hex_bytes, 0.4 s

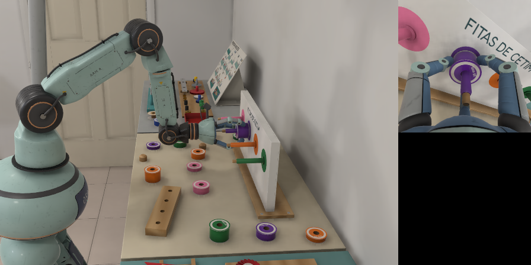R 149 580 1418, 100 1 8, 8 -1 -100, 51, tips 0 -32 146, 30 17 146, -29 17 146. Base. Camera 729, 0 38 92, 100 -1 0

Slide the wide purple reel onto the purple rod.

8008037F08008008009AD80073C82C8E188B83772488F842800800800
